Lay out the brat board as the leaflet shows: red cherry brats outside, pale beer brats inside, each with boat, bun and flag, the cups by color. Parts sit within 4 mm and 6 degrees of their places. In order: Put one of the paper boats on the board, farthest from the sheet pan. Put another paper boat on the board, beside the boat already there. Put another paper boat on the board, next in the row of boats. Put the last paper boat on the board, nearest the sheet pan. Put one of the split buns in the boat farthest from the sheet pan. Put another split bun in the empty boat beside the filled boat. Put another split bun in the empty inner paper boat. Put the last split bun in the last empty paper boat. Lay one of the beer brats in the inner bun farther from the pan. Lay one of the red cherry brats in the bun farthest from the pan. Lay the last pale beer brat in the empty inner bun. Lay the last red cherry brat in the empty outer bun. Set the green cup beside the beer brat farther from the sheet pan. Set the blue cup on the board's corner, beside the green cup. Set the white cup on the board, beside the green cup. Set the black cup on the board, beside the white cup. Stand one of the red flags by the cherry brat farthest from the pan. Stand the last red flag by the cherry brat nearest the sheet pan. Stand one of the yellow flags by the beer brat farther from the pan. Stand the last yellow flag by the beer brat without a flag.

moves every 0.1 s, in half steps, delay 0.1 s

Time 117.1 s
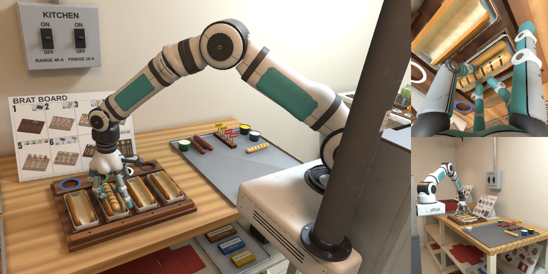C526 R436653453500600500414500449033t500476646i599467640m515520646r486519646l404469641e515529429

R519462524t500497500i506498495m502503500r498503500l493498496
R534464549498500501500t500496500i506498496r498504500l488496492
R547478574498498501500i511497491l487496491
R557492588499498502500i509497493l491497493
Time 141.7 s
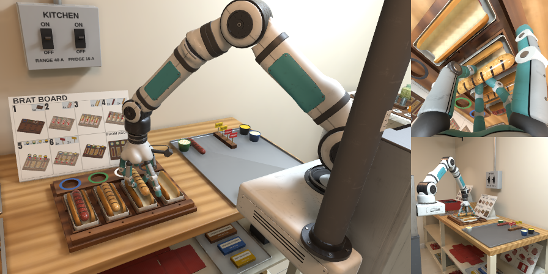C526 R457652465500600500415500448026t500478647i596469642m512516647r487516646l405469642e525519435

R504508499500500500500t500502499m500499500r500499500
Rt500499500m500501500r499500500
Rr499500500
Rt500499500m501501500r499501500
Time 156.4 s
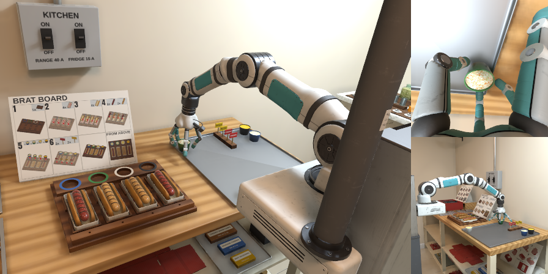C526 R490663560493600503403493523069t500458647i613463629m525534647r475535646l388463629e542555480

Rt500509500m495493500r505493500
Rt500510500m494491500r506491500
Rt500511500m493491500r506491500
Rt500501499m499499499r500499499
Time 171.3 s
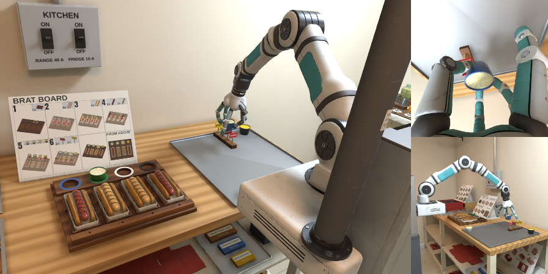C526 R532638568486598517419479555051t500467647i594469643m520526647r480527647l403468642e565522474

R414502434498494501500
R414500436499494502500
R414502436501492502500
R414502436500492500500
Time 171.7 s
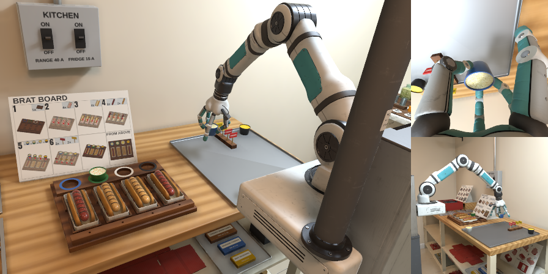C526 R515639556485598516417479551051t500467647i594469643m520526647r480527647l403468642e559519470

R414502436500492500500
R414502436498494501500
R414502436498494501500
R416504436501492502500
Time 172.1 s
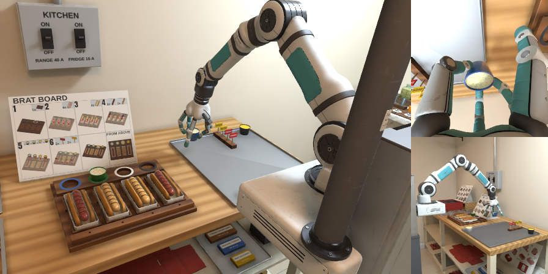C526 R493640540485598515414479546051t500467647i594469643m520526647r480527647l403468642e548518462

R416502436501492502500
R416502436500492500500
R414502436500492500500
R414502436499492502500
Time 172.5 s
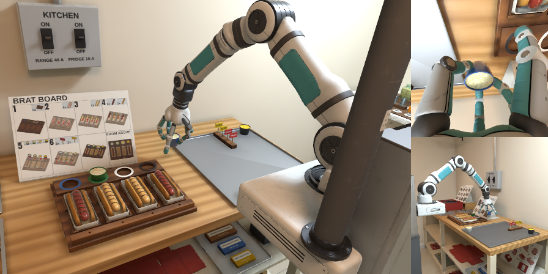C526 R476642528484598515411479542051t500467647i594469643m520526647r480527647l403468642e541519458

R416500436499494502500
R417502438500494500500
R415502438500492500500
R414502436501492502500
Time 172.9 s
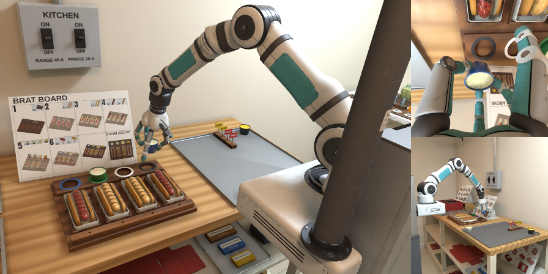C526 R457643514483598513409479537051t500467647i594469643m520526647r480527647l403468642e532523452

R416500436501492502500
R416500436501492502500
R416502436499494502500
R416502436499494502500
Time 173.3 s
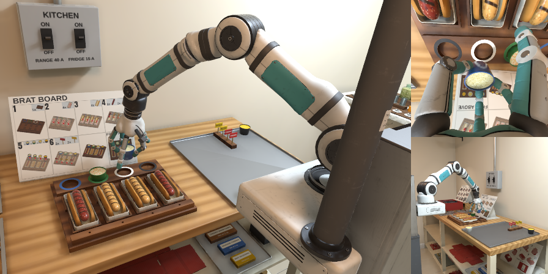C526 R435644498482598513407479531051t500467647i594469643m520526647r480527647l403468642e521531445

R417502438500492500500
R415502438500492500500
R414502436501492502500
R417506438501494502500
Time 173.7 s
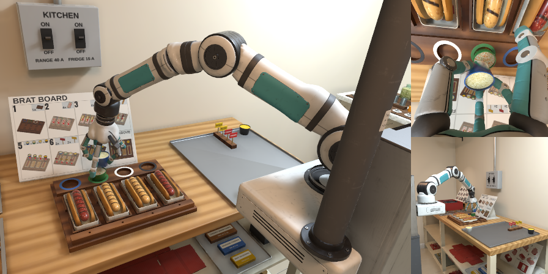C526 R415645484482598511406479526051t500467647i594469643m520526647r480527647l403468642e511543439

R426516441501494502500
R437528451501494502500
R461530469501496502500
R484528486
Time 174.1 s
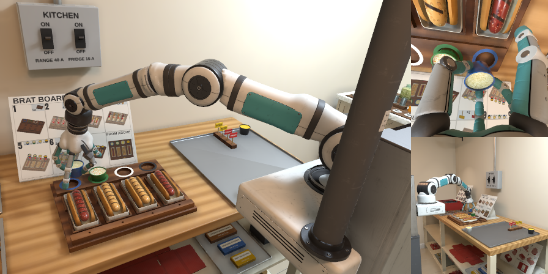C526 R400649474481598511405479522051t500467647i594469643m520526647r480527647l403468642e505557435

R497514497499498502500
hold
R504496499501500502500
hold
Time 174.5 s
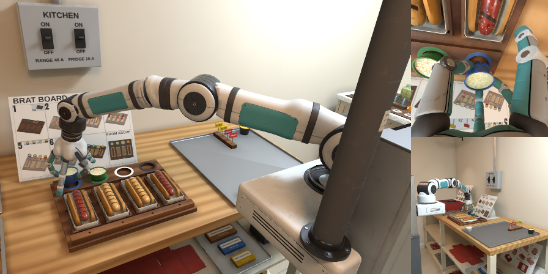C526 R398653472480598510405479521051t500467647i594469643m520526647r480527647l403468642e504564434

hold
hold
hold
R506496500t500509497m496496499r503494498
R509496502
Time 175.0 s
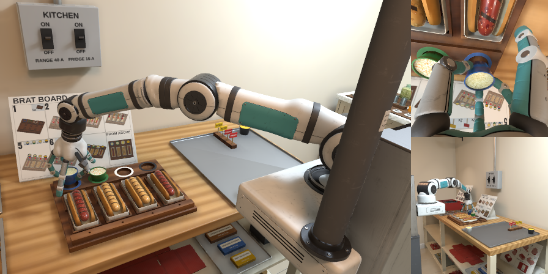C526 R398653472480597511405478521051t500467647i594469643m520526647r480527647l403468642e504563434

hold
hold
hold
R503504497
R503512495
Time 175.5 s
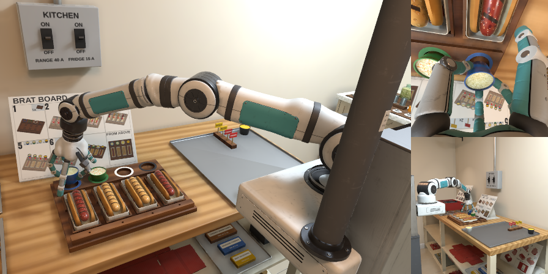C526 R398653472480597511405478521051t500467647i594469643m519527647r479527647l403468642e504562434

R501516498
R502516499
R504514499
R504510499t500506498m498496499r503496499l496499497
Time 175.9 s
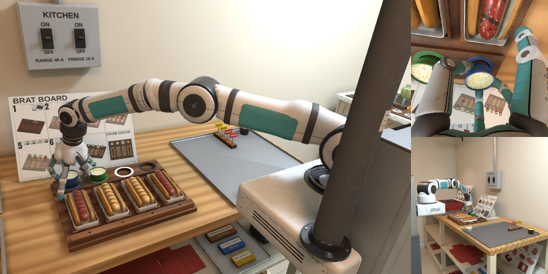C526 R398657472480597510405478521051t500467647i594469643m519527647r479527647l403468642e504566434

Rt500502500m499498500r501498500l499500499
Rt500499500m500501500r499500500l499500500
R504496499
Rt500499499m501501499r500501499
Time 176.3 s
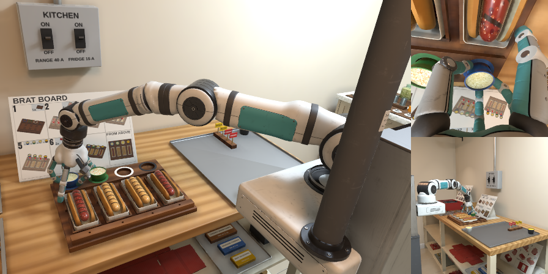C526 R398659472480597511405478521052t500466647i594469643m520528648r479528647l405469643e503567434

Rr500501500
Rt500497500i502499499m502503500r499503500l498499499
Rt500493500i508498495m504505500r496506500l494498496
Rt500492500i512496492m503504500r497505499l491497494
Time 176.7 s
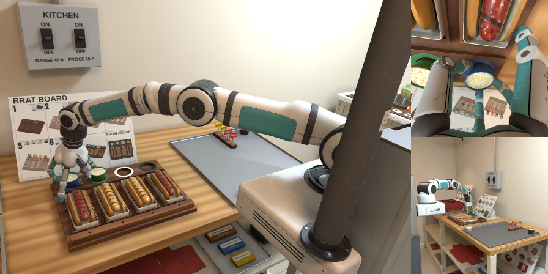C526 R398659472480597511405478521056t500465646i594469642m521529647r478530647l402468641e503567434

Rt500492500i512496492r499502499l491497493
Ri509497493l495498496
Rt500496501i507498494r501499500l496499496
Ri505498496l496499496
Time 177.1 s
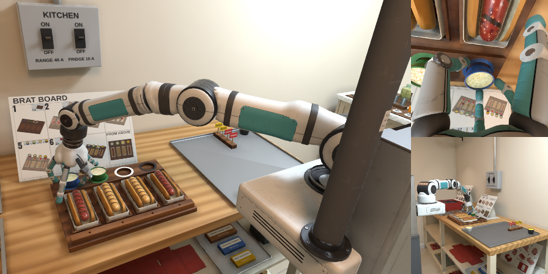C526 R398659472480597511405478521066t500458646i607465634m524533647r476533646l393465635e503567434

Ri504499497
Rt500498501l496499497
R504498499t500497501m501501499r499501500
R504486499l497499497
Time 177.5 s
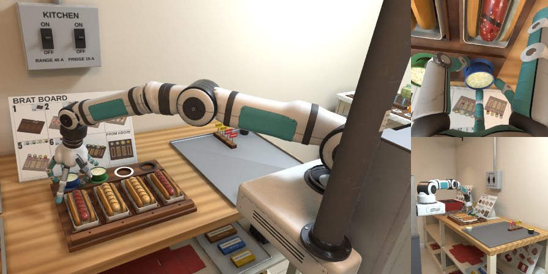C526 R398659472480597510405478521066t500458646i613463629m524533647r476533646l392465634e503567434

R508470498t500496501m501501500r499502500l496499497
R521452501500500500500t500499500
R538444502t500502500l495498495
R561456504499500498500l496499496
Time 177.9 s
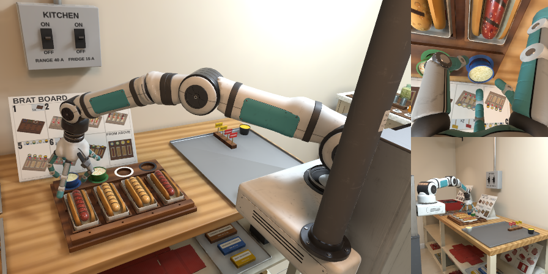C526 R401652472480597510405478521070t500455647i613464629m525534647r475534646l391465633e504560434

R580472505499500496500l496499496
R593486506496500495500l498499498
R602492508496500495500
R606498509
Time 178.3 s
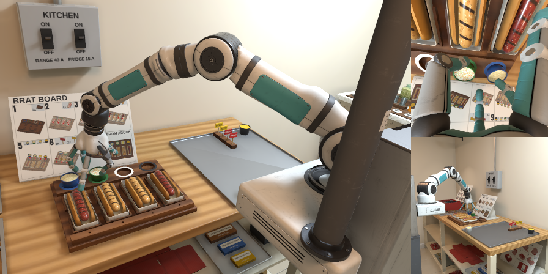C526 R418647473482598509404481521069t500457647i613464629m525534647r475535646l391465633e512538435

R608498508498500494500l496499496
R607498506
R605500507496500495500
R605500507496500495500
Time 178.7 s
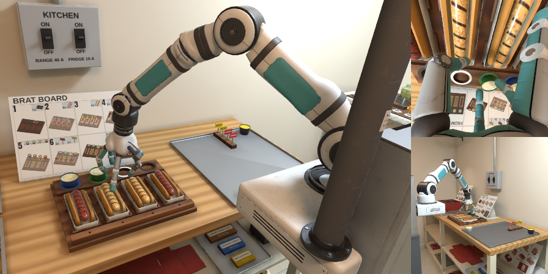C526 R441647475485599508404483521069t500457647i613464629m525534647r475535646l391465633e522522436

R608500508498500494500
R608498508498500494500
R605498507496500495500
R605500507496500495500
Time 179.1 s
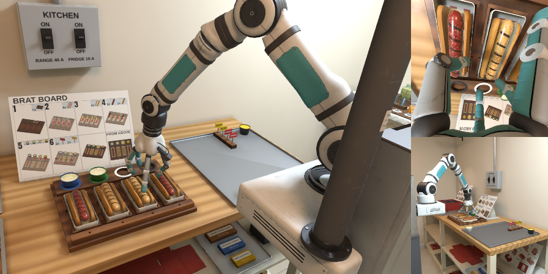C526 R465647477488599506403487522069t500457647i613464629m525534647r475535646l391465633e532512437

R608500508498500494500
R606498509498500494500
R606498509
R605500507497502497500
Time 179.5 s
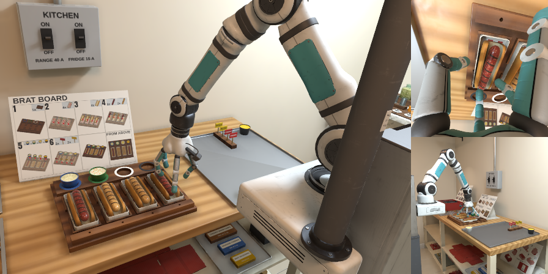C526 R488648478491600505403491521069t500457647i613464629m525534647r475535646l391465633e542505438

R607500506496502495500
R608500508498500494500
R606500509498500494500
R606500509498500494500
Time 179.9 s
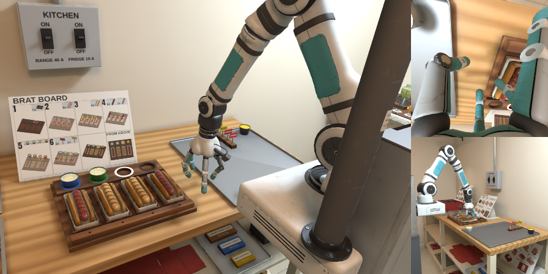C526 R511648480494600503403494522069t500457647i613464629m525534647r475535646l391465633e553500439

R605500507498500494500
R605500507498500494500
R606500509498500494500
R603504507
